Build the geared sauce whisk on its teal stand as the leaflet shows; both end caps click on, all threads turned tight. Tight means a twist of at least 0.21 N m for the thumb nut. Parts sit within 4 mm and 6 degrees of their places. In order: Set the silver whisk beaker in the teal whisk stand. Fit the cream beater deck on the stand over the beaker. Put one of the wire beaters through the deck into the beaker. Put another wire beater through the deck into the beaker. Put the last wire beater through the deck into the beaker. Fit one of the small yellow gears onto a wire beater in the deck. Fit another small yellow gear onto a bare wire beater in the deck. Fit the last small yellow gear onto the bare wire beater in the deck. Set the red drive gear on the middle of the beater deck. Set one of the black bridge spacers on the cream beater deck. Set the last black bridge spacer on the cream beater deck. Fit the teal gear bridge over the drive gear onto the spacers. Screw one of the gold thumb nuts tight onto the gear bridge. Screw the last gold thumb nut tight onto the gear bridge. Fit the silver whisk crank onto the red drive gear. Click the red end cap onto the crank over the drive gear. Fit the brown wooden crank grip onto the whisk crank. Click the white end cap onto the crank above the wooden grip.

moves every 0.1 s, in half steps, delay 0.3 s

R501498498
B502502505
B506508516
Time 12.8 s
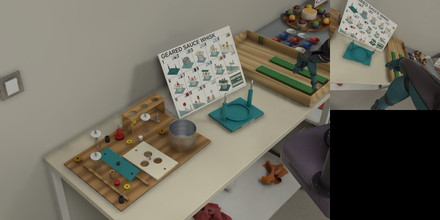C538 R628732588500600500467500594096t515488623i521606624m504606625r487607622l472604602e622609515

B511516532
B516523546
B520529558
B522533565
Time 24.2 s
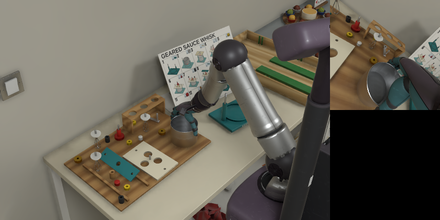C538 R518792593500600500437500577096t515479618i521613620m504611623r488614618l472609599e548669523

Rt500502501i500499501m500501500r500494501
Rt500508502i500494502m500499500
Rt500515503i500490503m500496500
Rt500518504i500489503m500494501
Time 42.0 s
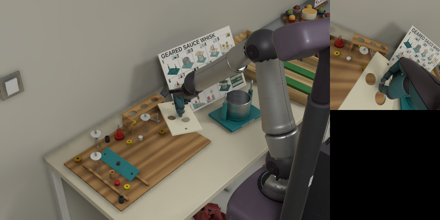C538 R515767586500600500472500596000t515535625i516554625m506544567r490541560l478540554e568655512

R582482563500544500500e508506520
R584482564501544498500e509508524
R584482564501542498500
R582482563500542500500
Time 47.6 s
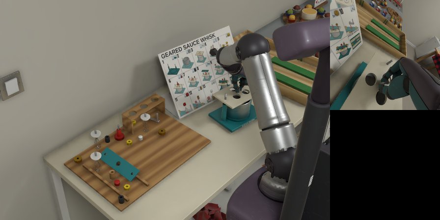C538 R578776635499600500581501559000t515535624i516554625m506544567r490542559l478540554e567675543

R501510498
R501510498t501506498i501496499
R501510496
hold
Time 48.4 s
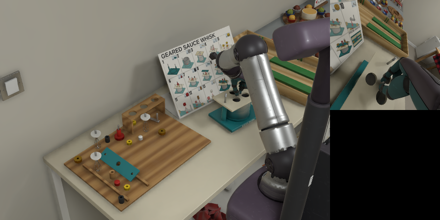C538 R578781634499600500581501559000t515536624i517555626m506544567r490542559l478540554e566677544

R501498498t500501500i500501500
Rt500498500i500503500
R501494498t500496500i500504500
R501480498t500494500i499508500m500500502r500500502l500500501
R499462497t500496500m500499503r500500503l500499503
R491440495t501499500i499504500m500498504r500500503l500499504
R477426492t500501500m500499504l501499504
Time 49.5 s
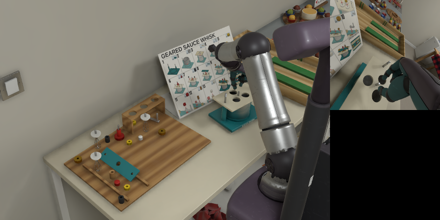C538 R576770634499600500581501559007t515530624i516563625m506542571r490542562l479539558e567673541

R428504476500464500500r500499501
R404508471500462500500
R387510465500462500500r500499501
R382510463500462500500
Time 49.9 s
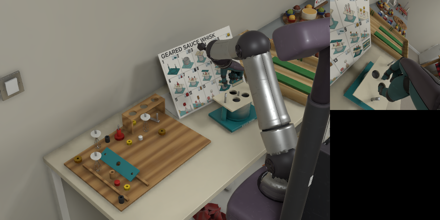C538 R564766631499600500572501570007t515531624i516563625m506543573r490542565l479539559e566669536

R382512461500462500500
R384512464500462500500e478504491
R384512464500462500500
R384512464500462500500
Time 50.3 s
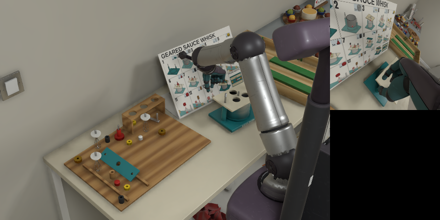C538 R541768624500600499550501587007t515531624i516563625m506543574r490541566l479539560e560668531

R384512464500462500500
R384512464500462500500
R384512464501462503500
R384512464501462503500
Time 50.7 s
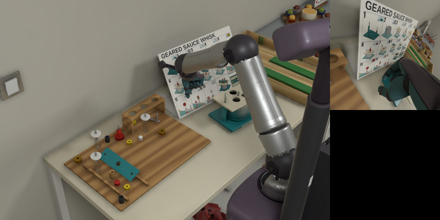C538 R519771618501600499528501596007t515531624i516563625m506543574r490541566l479539560e555669530

R385512464499462502500
R387510465500464500500e473526512
R399512469500466500500
R415512472501470503500
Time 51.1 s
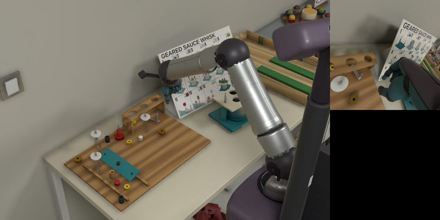C538 R496773612500600499503501600007t515531624i516563625m506543574r490541566l479539560e549673530

R445520482501480503500
R472526491
R491522497500498500500
hold
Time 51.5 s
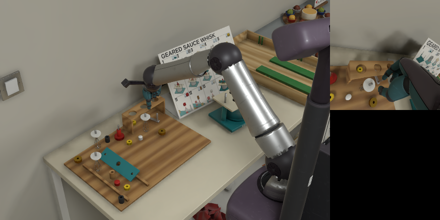C538 R481775607500600500485500599007t515531624i516563625m506543574r490541566l479539560e546676532

R503502499
hold
hold
hold
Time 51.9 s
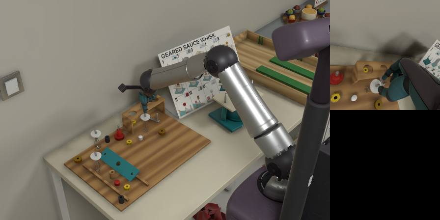C538 R478779607500600500483500599007t515531624i516563625m506543574r490541566l479539560e543679532

hold
hold
hold
R504498501
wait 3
R501514498t500499500i499501500
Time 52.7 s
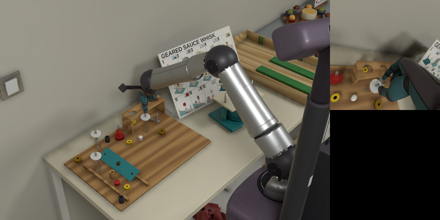C538 R479779607500600500483500599007t515531624i516563625m506543574r490541566l479539560e543679532

R501528498
R501538498
R502536501
R504524501
R503510499
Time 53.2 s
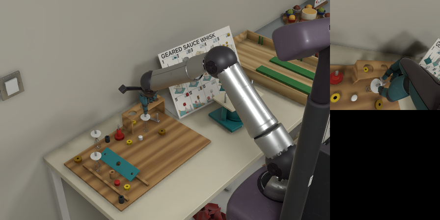C538 R478781607500600500483500599008t515530624i515564626m507543574r490541566l479539560e542680533

hold
hold
hold
Rt501505500i501495500
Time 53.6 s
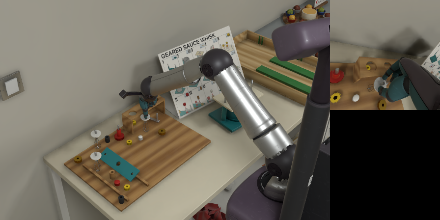C538 R478786607500600500483500599009t515530624i515564626m507543574r490541566l479539560e540682533

hold
Ri500494500
Rt500504500i501494500
Rt500504500i501494500
Rt500504500i501494500
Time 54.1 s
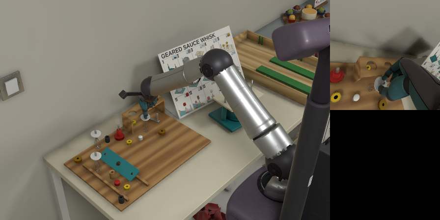C538 R478786607500600500483500599004t515533624i516561626m507543574r490541566l479539560e540682533

Rt500502499i500497499
Rt500505498i501494497m500500498r500500498l500500498
R502496501m500500497r500500497
R504482501t501510498i501493498m500500497l501500497
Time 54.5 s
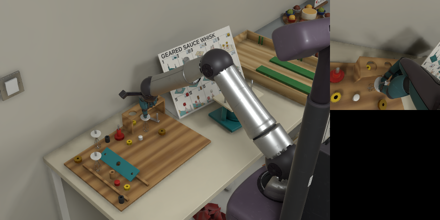C538 R478786607500600500483500599000t515536625i516556627m506543574r490541566l479539560e540682533

R510464501t501509498m500500497r500500497
R537452508i501491497m500500497r500500497l501501498
R569448514
R596446521499502502500t501507498m500501498r499501498l500501498
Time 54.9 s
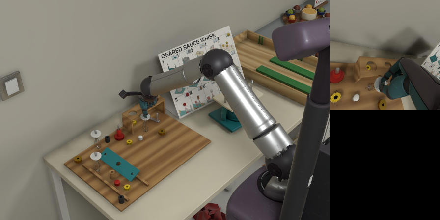C538 R478786607500600500483500599000t515537624i516555626m507543571r490541563l479539557e540682533

R610444524e578448499
R618444526e585452498
R620444527e584456494
R618444526500502500500e581460491
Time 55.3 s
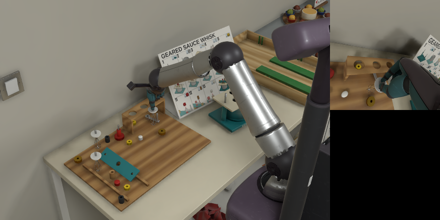C538 R489777609500600500484500599000t515537624i516555626m507544568r490541560l479540555e549674532

R618444526
R618444526
R618444526
R618442526
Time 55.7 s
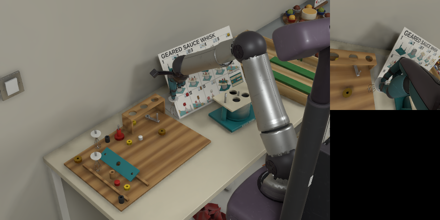C538 R510767614499600500485500599000t515537624i516555626m507544567r490541559l479540554e564665530

R618442526498502499500
R618444524
R616446526
R618448526501502498500
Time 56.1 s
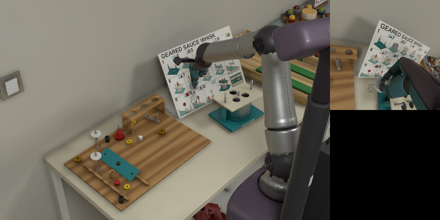C538 R532756618499600500485500599000t515537624i516555626m507544567r490541559l479540554e579659526

R618456526
R616484524500502500500
R607520521e555512512
R579556516
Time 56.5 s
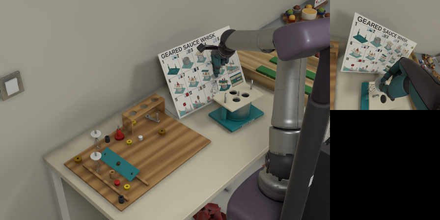C538 R556745624500600499487501599000t515537624i516555626m507544567r490541559l479540554e593656522

R546570509
R518566502
R504548499
R501526496
